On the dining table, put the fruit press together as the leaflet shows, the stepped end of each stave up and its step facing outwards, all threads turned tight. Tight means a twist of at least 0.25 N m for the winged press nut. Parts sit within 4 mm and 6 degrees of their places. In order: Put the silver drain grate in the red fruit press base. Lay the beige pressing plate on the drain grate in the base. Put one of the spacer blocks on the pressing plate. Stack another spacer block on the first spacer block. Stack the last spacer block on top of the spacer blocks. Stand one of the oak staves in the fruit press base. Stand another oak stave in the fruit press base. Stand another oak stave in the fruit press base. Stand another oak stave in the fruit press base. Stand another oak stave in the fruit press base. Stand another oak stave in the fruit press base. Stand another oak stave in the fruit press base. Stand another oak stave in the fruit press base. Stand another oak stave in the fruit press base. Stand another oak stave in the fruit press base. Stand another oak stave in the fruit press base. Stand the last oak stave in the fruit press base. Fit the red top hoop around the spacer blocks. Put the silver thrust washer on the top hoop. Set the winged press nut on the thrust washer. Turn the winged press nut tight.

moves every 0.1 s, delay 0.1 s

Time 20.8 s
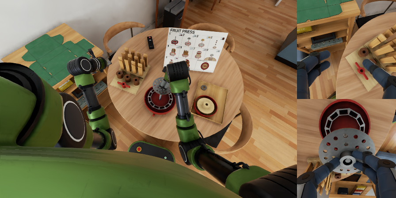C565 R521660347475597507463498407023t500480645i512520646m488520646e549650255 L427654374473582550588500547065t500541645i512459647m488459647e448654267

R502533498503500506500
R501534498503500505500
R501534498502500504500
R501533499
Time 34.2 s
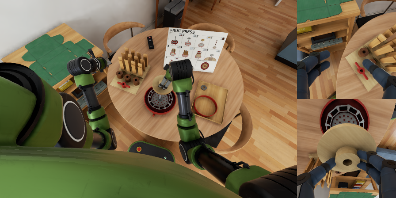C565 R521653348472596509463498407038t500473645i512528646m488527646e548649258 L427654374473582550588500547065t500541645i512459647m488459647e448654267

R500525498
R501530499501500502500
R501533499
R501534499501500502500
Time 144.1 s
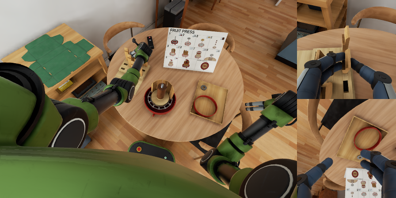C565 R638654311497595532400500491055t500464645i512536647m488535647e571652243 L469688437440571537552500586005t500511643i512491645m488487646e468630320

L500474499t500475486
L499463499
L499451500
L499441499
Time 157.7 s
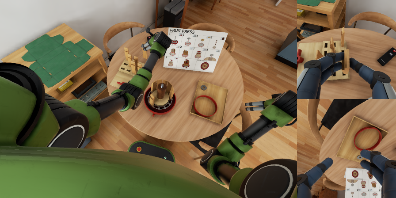C565 R638654311497595532400500491055t500464645i512536647m488535647e571652243 L493655425440571537552500585005t500510644i512490645m488486646e478632314

L475445464
L471454455499498500500
L469464447498498501500t500478488
L469472441
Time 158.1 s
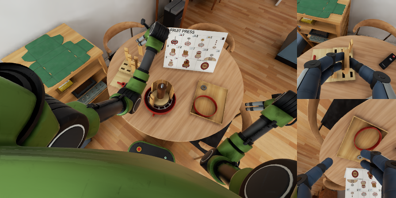C565 R638654311497595532400500491055t500464645i512536647m488535647e571652243 L485639414439571536551500586005t500510644i512490645m488486646e475636310

L470480437
L473486434499498501500
L477493432
L482498430498497501500
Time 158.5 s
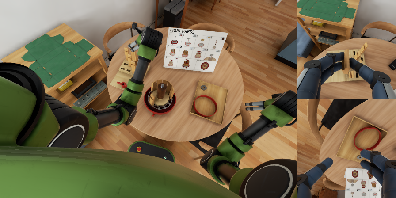C565 R638654311497595532400500491055t500464645i512536647m488535647e571652243 L475632391438571535550502586005t500510644i512490645m488487646e469645295

L487503429
L492507428
L498511428498498501500
L503515429
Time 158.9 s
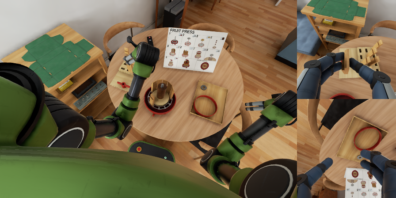C565 R638654311497595532400500491055t500464645i512536647m488535647e571652243 L472634370438571533549503587005t500510644i512490645m488487646e464650284

L510518431498497501500
L516521433
L523524436
L529527440499498500500
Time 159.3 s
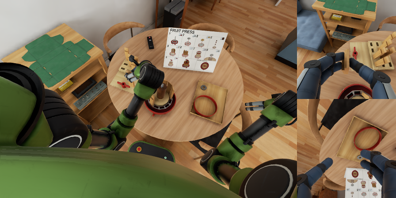C565 R638654311497595532400500491055t500464645i512536647m488535647e571652243 L477640345436571531547505588005t500510644i512490645m488486646e455654266

L536529445498498500500
L541531450m500524488
L547533457498498500500
L551535464499498500500
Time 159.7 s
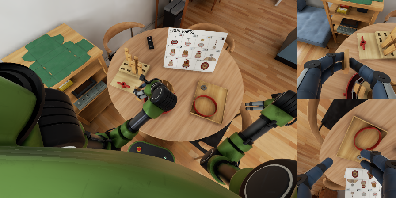C565 R638654312497595532400500491055t500464645i512536647m488535647e571652244 L488649329436571529546506588005t500510644i512490645m488487646e452654262

L553536475499498500500
L552536487499498500500
L545533502
L535528514
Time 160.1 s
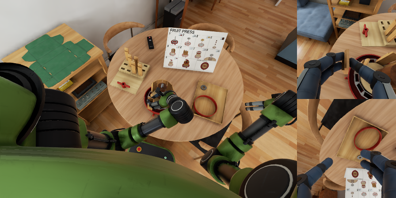C565 R638654312497595532400500491055t500464645i512536647m488535647e571652244 L507662322434571527544507589005t500510644i512490645m488487646e460653264

L523522521
L514516521
L507510516
L503505509500500499500
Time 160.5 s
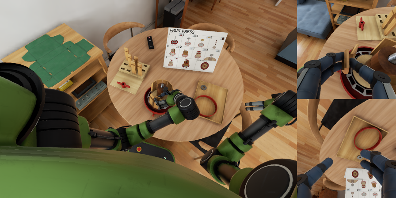C565 R638654311497595532400500491055t500464645i512536647m488535647e571652243 L514668329434571526544508590005t500510644i512490645m488487646e466652267

hold
hold
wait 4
L498500499
hold
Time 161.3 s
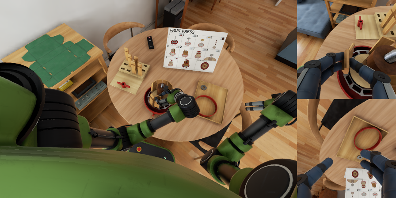C565 R638654311497595532400500491055t500464645i512536647m488535647e571652243 L514669330435571526544508590005t500510644i512490645m488487646e466652267

hold
Lt500479489m500525487
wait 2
L499501500
L499503501
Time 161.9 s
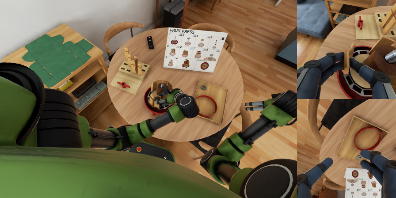C565 R638654311497595532400500491055t500464645i512536647m488535647e571652243 L514669330435571526544508590005t500510644i512490645m488487646e466652267

L498505501
L498506501
L498506500
L499506500
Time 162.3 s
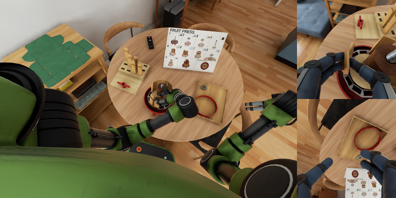C565 R638654311497595532400500491055t500464645i512536647m488535647e571652243 L514671330435571526544508590005t500510644i512490645m488487646e466652267

L499506499
L499506499
L499506499
L499506500
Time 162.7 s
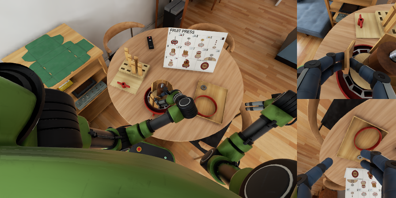C565 R638654311497595532400500491055t500464645i512536647m488535647e571652243 L514673330435571526544508590005t500510644i512490645m488487646e465653267

L499506500
L499506500
L499506499
L499507499
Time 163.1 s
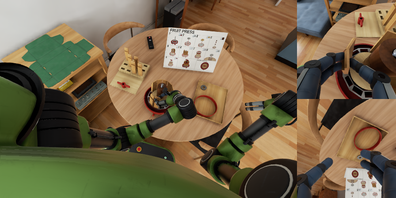C565 R638654311497595532400500491055t500464645i512536647m488535647e571652243 L514676330435571526544508590005t500510644i512490645m488487646e465653267

L499507499
L499507499
L499506499
L499505499
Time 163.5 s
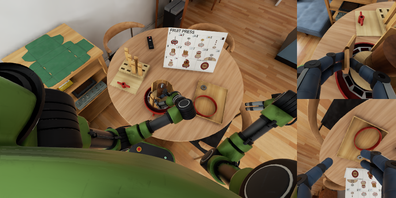C565 R638654311497595532400500491055t500464645i512536647m488535647e571652243 L514678330435571526544508590005t500510644i512490645m488487646e464653267

hold
L499499499m500526486
hold
hold
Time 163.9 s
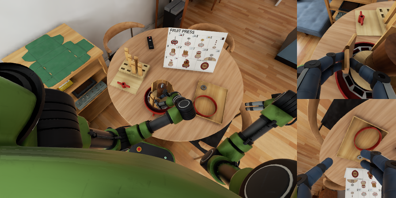C565 R638654312497595532400500491055t500464645i512536647m488535647e571652244 L514678330435571526544508590005t500510644i512490645m488487646e464653267

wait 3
L498500500t500481491i500515493m500524488
L498501500t500491496i500507497m500511495
Lt500501500i500499500m500499500
L499500499t500502500i500498500m500498500
L499499499t500503500i500497500m500497500
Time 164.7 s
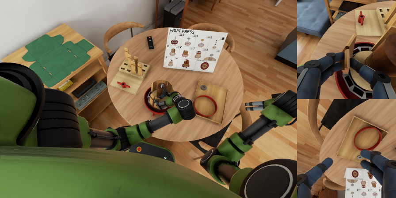C565 R638654311497595532400500491055t500464645i512536647m488535647e571652243 L514678330435571526544507590007t500511644i512489645m488486646e464653267

L499497500t500503500i500497500m500497500
L499490500i500497500
L498481499t500503500i500497500m500499500
L498470499t500503501i500497501
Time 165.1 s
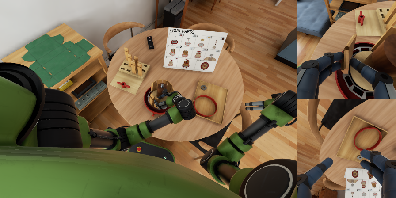C565 R638654311497595532400500491055t500464645i512536647m488535647e571652243 L514677330435571526544507590014t500515644i512486645m488482646e465653267

L496461499t500503501i500497501
L485454503501500501500t500503501
L471453507m500499500
L456460513502499502500i500499500
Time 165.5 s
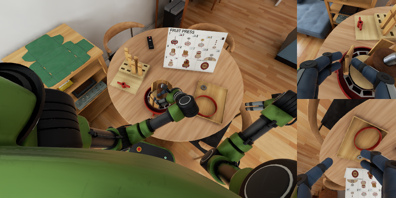C565 R638654311497595532400500491055t500464645i512536647m488535647e571652243 L512664331435571526544507590019t500519645i512483646m488482646e465653268

L446468519502499502500
L441478524502499503500
L440484529502499502500
L441490534503499503500
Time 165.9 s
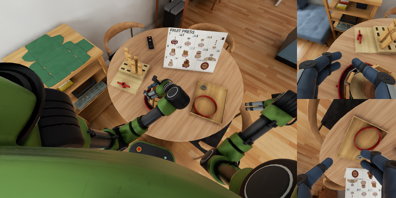C565 R637654311497595532400500491055t500464645i512536647m488535647e571652243 L494654337433569527543506590020t500519645i512482646m488481646e458654266

L443494539
L447498543503500502500
L451500547503500502500
L456503552503500502500
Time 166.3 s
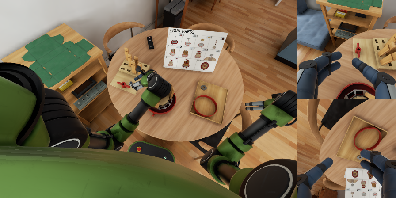C565 R638654311497595532400500491055t500464645i512536647m488535647e571652243 L476652351432567528542505591021t500519646i512482646m488481646e454654265

L461506556503500502500
L467509559503500502500
L472511562503500502500
L479512564503500502500
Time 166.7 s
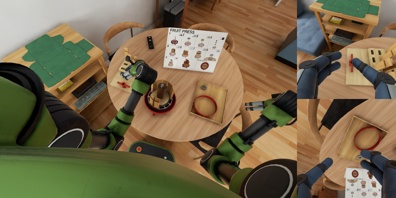C565 R638654311497595532400500491055t500464645i512536647m488535647e571652243 L463654370430565529541504591021t500519646i512482646m488481646e456653271

L484513566503500502500
L491515566
L496516567502500501500
L502518566502500501500
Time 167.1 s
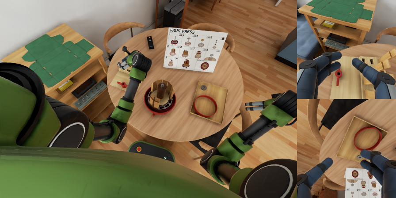C565 R638654311497595532400500491055t500464645i512536647m488535647e571652243 L458658391428563530540503592021t500519646i512482646m488481646e460650285

L506519565503500502500
L511521562
L514521558503501501500
L515523549502501501500
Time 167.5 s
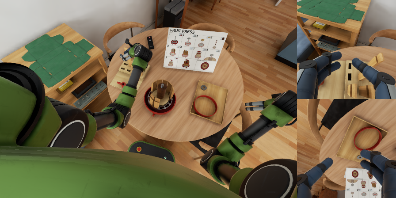C565 R638654311497595532400500491055t500464645i512536647m488535647e571652243 L459664410426560530539502592021t500519646i512482646m488481646e464645297

L515524539
L511525524502501500500
L507524512
L503517503
